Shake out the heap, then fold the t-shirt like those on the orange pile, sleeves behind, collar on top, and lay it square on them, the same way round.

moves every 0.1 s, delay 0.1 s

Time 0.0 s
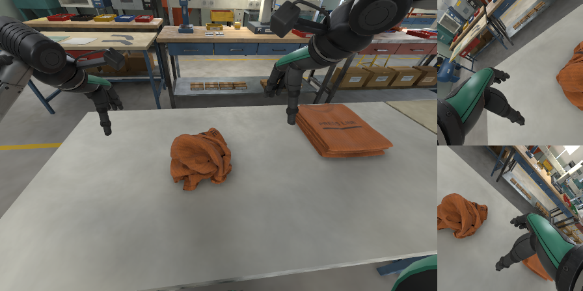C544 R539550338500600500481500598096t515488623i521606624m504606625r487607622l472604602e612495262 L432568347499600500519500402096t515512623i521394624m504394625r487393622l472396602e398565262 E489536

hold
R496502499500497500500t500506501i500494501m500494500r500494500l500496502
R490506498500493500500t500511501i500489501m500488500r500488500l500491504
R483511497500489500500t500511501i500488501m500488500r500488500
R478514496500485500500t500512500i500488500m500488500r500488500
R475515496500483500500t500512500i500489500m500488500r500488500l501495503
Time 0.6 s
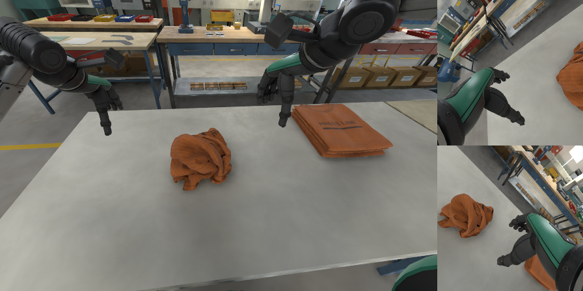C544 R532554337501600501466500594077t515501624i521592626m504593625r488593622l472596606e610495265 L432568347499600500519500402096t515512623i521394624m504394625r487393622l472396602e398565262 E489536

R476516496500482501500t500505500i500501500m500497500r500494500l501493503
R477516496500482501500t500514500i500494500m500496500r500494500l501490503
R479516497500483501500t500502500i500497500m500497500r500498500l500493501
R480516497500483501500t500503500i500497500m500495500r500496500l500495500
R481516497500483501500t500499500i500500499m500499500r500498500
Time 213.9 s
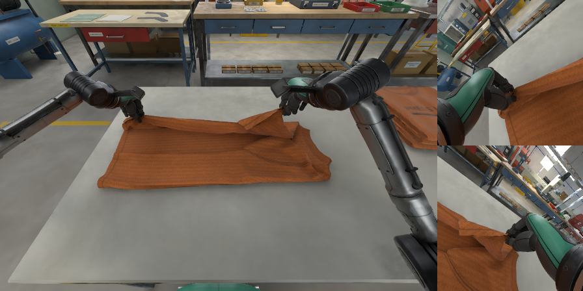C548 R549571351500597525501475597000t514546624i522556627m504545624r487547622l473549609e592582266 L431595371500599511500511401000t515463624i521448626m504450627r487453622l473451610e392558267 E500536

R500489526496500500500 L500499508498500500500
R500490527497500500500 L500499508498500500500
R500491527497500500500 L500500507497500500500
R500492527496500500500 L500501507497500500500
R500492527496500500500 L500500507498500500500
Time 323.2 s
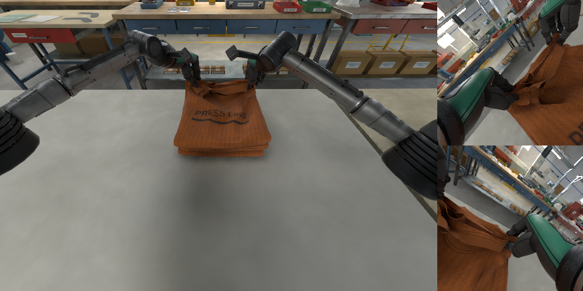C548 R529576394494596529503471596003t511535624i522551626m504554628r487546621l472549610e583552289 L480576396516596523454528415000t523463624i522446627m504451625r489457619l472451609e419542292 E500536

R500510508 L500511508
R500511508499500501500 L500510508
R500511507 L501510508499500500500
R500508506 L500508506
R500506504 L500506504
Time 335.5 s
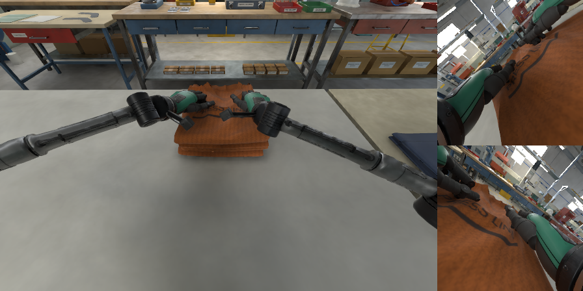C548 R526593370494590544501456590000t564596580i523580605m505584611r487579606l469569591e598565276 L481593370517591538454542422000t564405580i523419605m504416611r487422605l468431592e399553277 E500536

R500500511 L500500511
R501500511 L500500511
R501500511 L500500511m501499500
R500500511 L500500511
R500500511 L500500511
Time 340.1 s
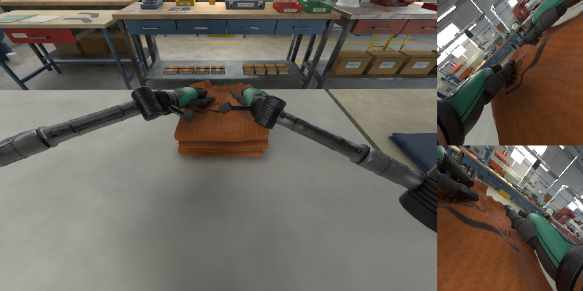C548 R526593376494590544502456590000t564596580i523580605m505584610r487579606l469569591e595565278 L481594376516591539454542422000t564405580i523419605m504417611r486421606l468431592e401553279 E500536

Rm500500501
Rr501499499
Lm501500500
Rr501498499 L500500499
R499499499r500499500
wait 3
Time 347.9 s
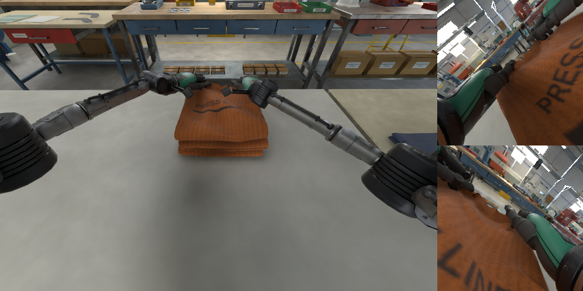C548 R527594400494589544502456590000t564596580i523580605m505585611r487579606l469569591e580562287 L477594403516591538454541421000t564405580i523419605m504416611r487422606l468431592e421549292 E500536

R501504503
R502504505m500498501r500498500 L501501500
R502505506 L502502500m501500500
R502505506 L502501499
R502505506499500500500m500501502r500500501e496495503 Lr500500501
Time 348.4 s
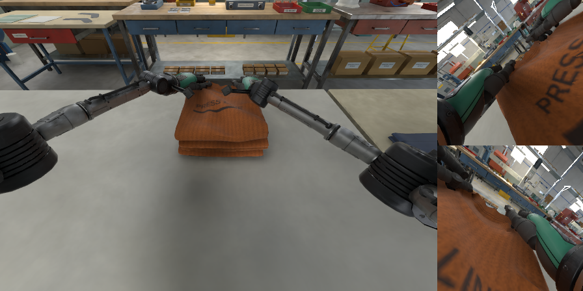C548 R528594402495589545502455589000t564596580i523580605m505582610r487577605l469569591e579562288 L478594403516591538454541421000t564405580i523419605m505415611r487422605l468431592e421549292 E500536

R503505507m500502502r500501501 L501501500
R503505507 Lm500501500
R502505507m500503503 L502502500
R503505507r499501501
R503505507m500504503 L501501500
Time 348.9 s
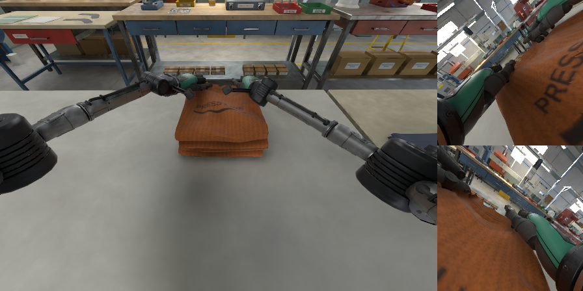C548 R529595404495589545502455589000t564596580i523580605m505582610r487577606l469569591e577560289 L478594403516591538454541421000t564405580i523419605m505415611r487421606l468431592e421549292 E500536

R502505506r499501501 L501501499
Rm499504503r500501500 L501501500m500501500
R502505503m499504503
hold
Rr500501500 Lm500501500
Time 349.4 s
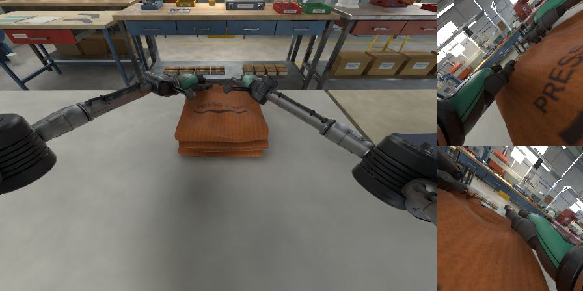C548 R529595406495589545502455589000t564596580i523580605m505584611r486579606l469569591e576560290 L479594402516591538454541421000t564405580i523419605m505416611r487421606l468431592e421549292 E500536

Lr499501499
hold
Rm500503502
Lm500501500
R502503501r501499500 L500499501r501500500
R502499501 L500496500
R502496501498500501500 L500493500
R502494500 L500492500500500499500
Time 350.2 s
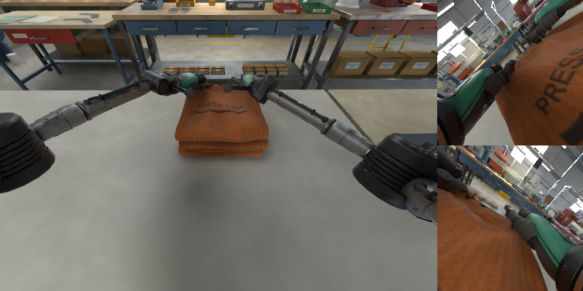C548 R529594406494590544502456590000t564596580i523580605m505586612r487579606l469569591e576559289 L479592402516591538454541421000t564405580i523419605m505416611r487422605l468431592e420549291 E500536

R502488499 L501488500
R501480499499500500500m500500499r499500500 L500483500m500499500
R500475498m500498498 L500478500
R499475497m500497498 L500477499
R501477495 L499478496
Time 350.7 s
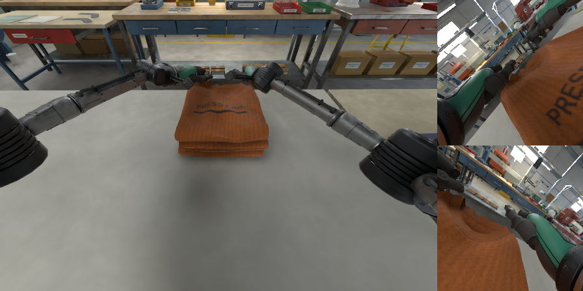C548 R530584405494590543502457590000t564596580i523580605m505585611r486578606l469569591e578556290 L479584402517591538454542421000t564405580i523419605m505416611r487422605l468431592e419545291 E500536

R502478492 L498478493e489487497
R502478488 L497479490
R502479485e515492497 L498480487
R503481484 L497481486
R503482484 L496481486
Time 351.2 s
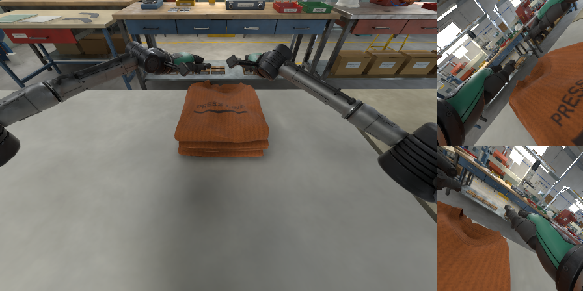C548 R531573399494590543502457590000t564596580i523580605m505584611r486578606l469569591e585552288 L477573396517591538455542421000t564405580i523419605m505416611r487422605l468431592e412540289 E500536

R503481484 L496481485
R502481484 L497481485
R502486488 L498486489
L499494495500501501500
hold
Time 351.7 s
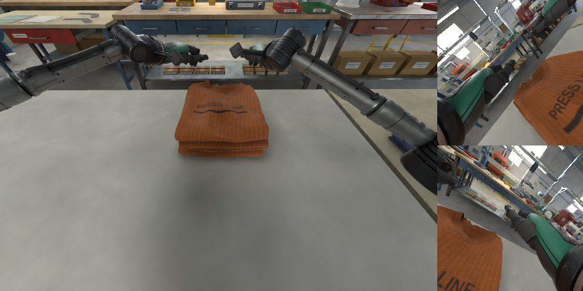C548 R532566392494590543502457590000t564596580i523580605m505584611r486578606l469569591e590551287 L476565391517591538454542422000t564405580i523419605m505416611r487422605l468431592e406537286 E500536

hold
hold
R500499499
hold
L500498499
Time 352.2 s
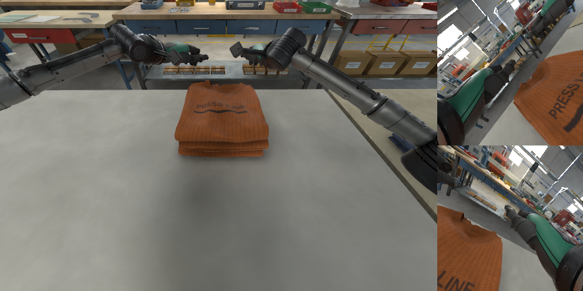C548 R532566392494590543502457590000t564596580i523580605m505584611r486578606l469569591e590551286 L476565391517591538454542422000t564405580i523419605m505416611r487422605l468431592e407537286 E500536

hold
hold
hold
Lt500499500i500497503m500499501
Lt498497498i501481508m500489506r500495504
Lt495495496i502461507m500466509r499477509l499490505
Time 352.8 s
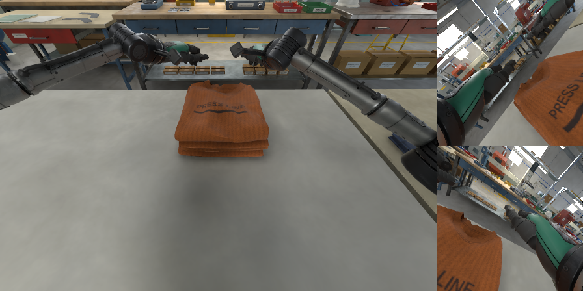C548 R532566392494590543502457590000t564596580i523580605m505584611r486578606l469569591e590551286 L476565390517591538454542422000t564404580i523414609m505413613r487421606l468431592e406537286 E500536

Lt493494496i503448493m500446499r497452504l496470507
Lt494495496i503458485m500446485r496447494l493454498
Lt495496498m500470487r497461486l494461491
Li500492493m500487491r498482488
Li500497497m500496497r499493493l499493494
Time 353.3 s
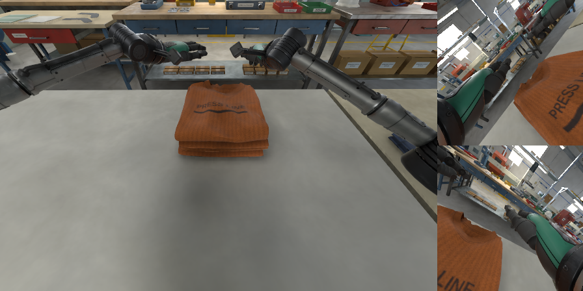C548 R532566392494590543502457590000t564596580i523580605m505584611r486578606l469569591e590551286 L476565390517591538454542422027t556397575i527358599m505351606r483360602l461382590e406537286 E500536

Lm500496496r500496496l499496495
Ri500504502m500501501 Lm500497497
Rt498502498i501520508m500512506r500504503l500501501 Lr500498499
Rt495505497i502544504m500534509r499523508l498510506 Lt501500500r500498499
Rt496505496i503550496m500554499r497548503l495530507
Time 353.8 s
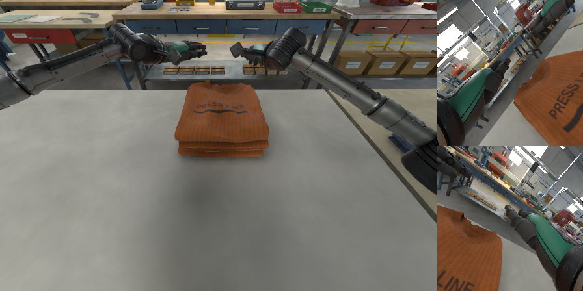C548 R532566392494590543502457590000t563598578i524601613m505598618r486585610l468571593e590551286 L476565390517591538454542422030t556396575i527356597m505346602r482355598l460378585e406537286 E500536

Rt495505497i502538488m500554485r497553494l493546498 Ll500500501
Rt495504498i502520487m500531487r497539486l494539491 Lt497499500r500500499
Rt495503500i501509491m500513491r499519488l497523488 Lr500499498
Rm500505495l499509492 Lt501500500r500500499
Rt499501499r500504496 Lt501500500r500500501
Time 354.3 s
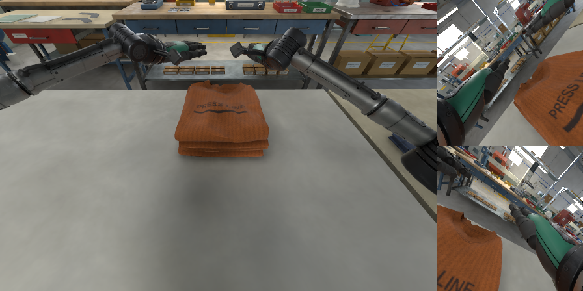C548 R532566392494590543502457590028t556603575i527642598m505651605r483642600l461621587e590551286 L476565390517591538454542422029t554396574i527356597m505346602r482354596l460378586e406537286 E500536

R499500496501499500500i500501499r500503497 L501500496500499499500r500501501l500500499
R498500490502497499500 L503501490501498499500t501500500
R496501482503495499500 L505502483502498499500
R495502476503494500500 L507503478503497498500
R494504474503493500500 L507504476503497497500t499500500
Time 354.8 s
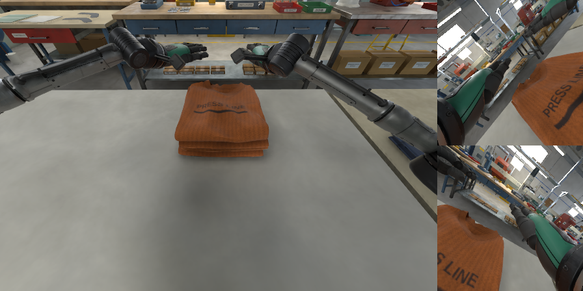C548 R530567386492589546496454589029t556604574i527643597m505653602r483645597l461622586e595553283 L478566384518589541457545421030t557397574i527356597m505346602r482355597l460378585e402539283 E500536

R494504474503493499500e518503487 L507505476503497497500t498499500l500500501e488506490
R494506475504493499500e518502486 L507506476503496498500
R495507475504492499500 L508507476503496498500t499500500
R495507475504491499500 L508507476503496497500
R495508475504491499500 L507509477503496497500
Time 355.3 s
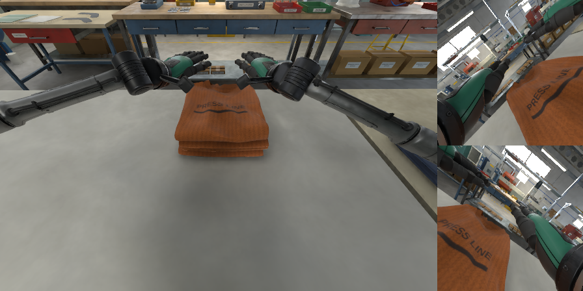C548 R527569373487585551483447583029t556604574i527643597m505653602r483645597l461622586e604555275 L482569372519586548465551422030t555396574i527357597m505346602r482355597l460378586e397544278 E500536

R495509477504491500500 L506510479504496497500l500500499
R496510480504490500500 L505511481504495497500
R496512482504492499500 L505512482503496498500t500499500
R496515482 L505515482
R495518482 L505518483
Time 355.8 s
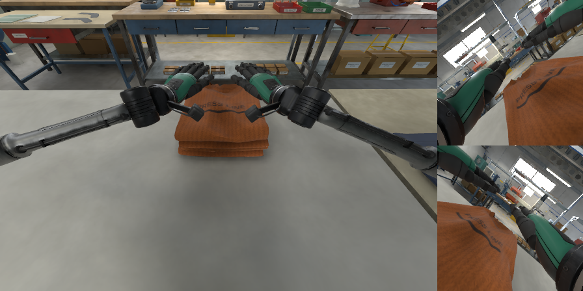C548 R524575362481582555471442576029t556604574i527643597m505653602r483645597l461622586e610558267 L485575362519582554473557423030t556396574i527357597m505346602r482355597l460378585e395552274 E500536

R496519484 L504520484500500500500
R496521487 L504522486l500500501
R497523490e501508494 L504523489e500509496
R498522493 L503521493e500507497
R499517496 L501517496e501506498
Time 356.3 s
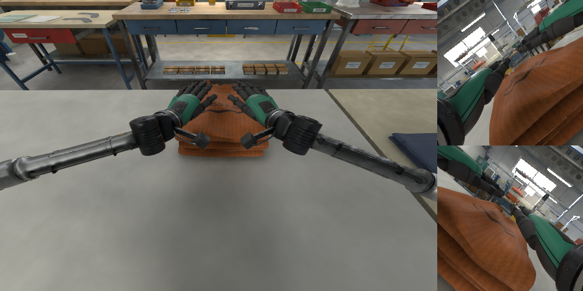C548 R522587355481582554471442576029t556604574i527643597m505653602r483645597l461622586e611563264 L487586355519582554473557423029t556396574i527357597m505346602r482355597l460377586e395557271 E500536

R500511498 L500511498
Ll500500499
hold
hold
R500500500 L500500500
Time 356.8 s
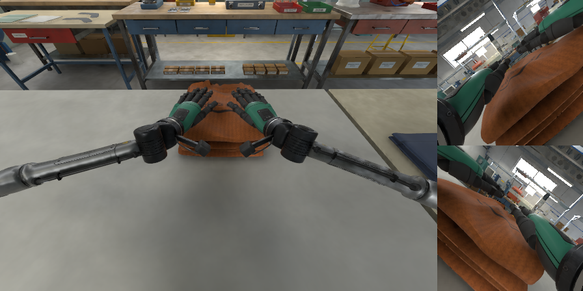C548 R522590355481582554471442577029t556604574i527643597m505653602r483645597l461622586e610564263 L487589355519582554473557423029t556396574i527357597m505346602r482355597l460378585e395559271 E500536

R500502500 L500502500
R500504500 L500504500
R500505500 L500506500l500500501
R500505500 L500506500
R499505500 L500505500
R499505500 L500505500
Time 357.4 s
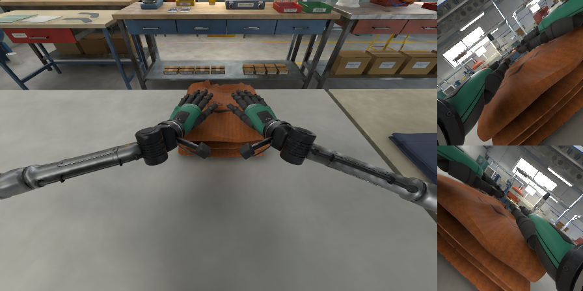C548 R522592355481582554471442577029t556604574i527643597m505653602r483645597l461622586e610566262 L487592355519582554472557423029t556396574i527357597m505346602r482355597l460377585e395560270 E500536

R500505500 L500505500
R500506499 L500505500l500500499
R500506499 L500505500
R500505500 L500506499
R501504500500501501500 L500505499
